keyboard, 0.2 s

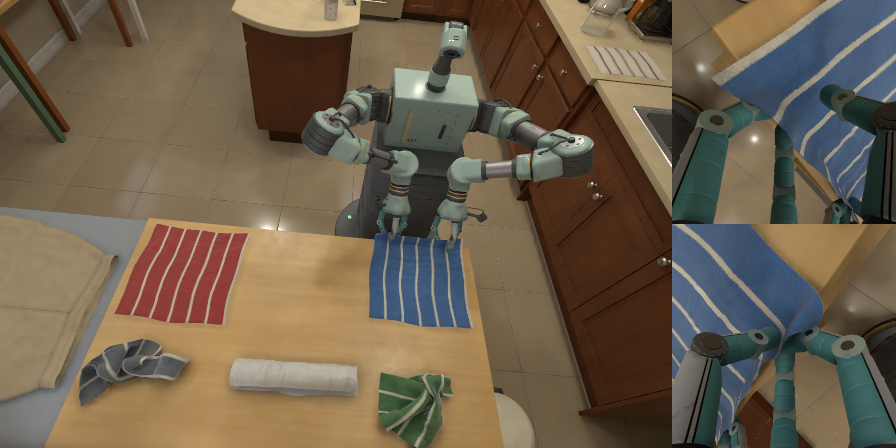R 249 970 643, -4 85 -52, 6 53 85, 1, tips 0 -12 143, 5 4 140, -6 4 141. L 429 971 628, -4 85 -53, -6 -53 -85, 34, tips 0 43 147, 14 -8 147, -14 -8 147. Base. Camera 1848, 6 82 58, 100 -7 0

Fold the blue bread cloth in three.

R> z14 thumb 0 -6 3 index 5 3 5 middle -7 4 5 L> f1 w1 x13 thumb 0 -8 0 index -3 2 0 middle 4 2 0
